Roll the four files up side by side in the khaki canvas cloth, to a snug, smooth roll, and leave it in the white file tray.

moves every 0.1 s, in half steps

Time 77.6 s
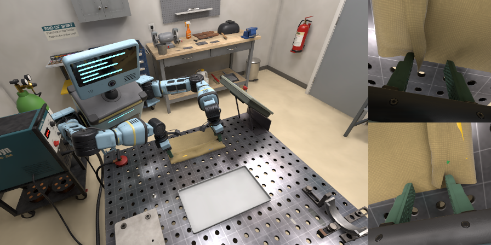C539 R465700426519598507532500405046e392628382 L537701453520598507469500595046e510644525

Re499536485
R497500505502500500496e500534488 L496500507502500500496
R491500523e505524497 L491498523
R491500535500500500496 L483498533500500500496
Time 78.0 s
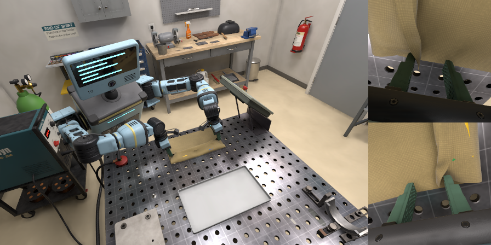C539 R464700428519598507532501405040e392635380 L535701456520598507469499595038e510644527

R497500538498500500496 L475500534
R502498541498500498496 L462498535500500500496
R504498550500500500496 L451498543e494498550
R504498560500500500496 L446498548e491498555
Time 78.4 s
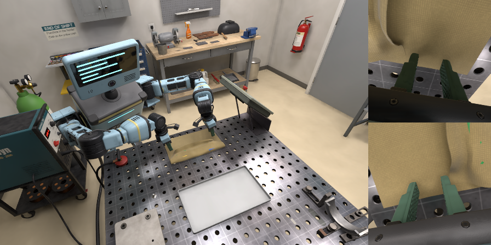C539 R465700438519598507531500405032e396634384 L527700465521598507469500595034e509645536

R504498570 L446500548e489500553
R504500570e515496525 L453502540e489502543
R506500560 L467504530500500500500
R505502546 L480504518
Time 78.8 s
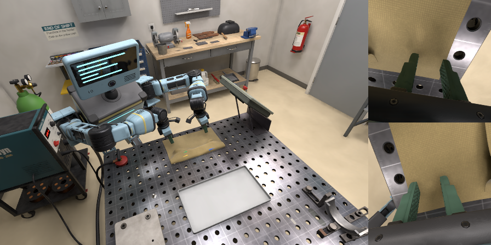C539 R466700452519598507532500405032e403633393 L518701473521598507469500595034e507645546

R504502533
R500504518 L498502502500500502500
R500502508
hold
